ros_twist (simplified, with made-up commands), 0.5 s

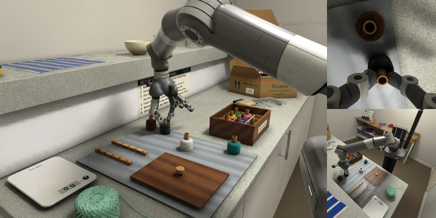R 624 -354 76, -4 -7 -100, -50 -86 8, 13, tips 0 -18 176, 30 125 157, 0 18 178, -30 124 157. Base. Camera 285 567 442, 33 -89 -31, -94 -35 -1

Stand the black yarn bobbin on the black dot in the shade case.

twist: {linear: {x: 0.000, y: -0.001, z: 0.052}, angular: {x: 0.00, y: 0.00, z: 0.00}}
gripper: {position: 0.000}
thumb: {thumb_x: 0.000, thumb_y: 0.001, thumb_z: -0.002}
index: {index_x: 0.000, index_y: -0.023, index_z: 0.018}
middle: {middle_x: 0.000, middle_y: -0.006, middle_z: -0.004}
ring: {ring_x: 0.000, ring_y: -0.022, ring_z: 0.018}
cmd_vel: {linear: {x: 0.000, y: 0.000}, angular: {z: 0.000}}
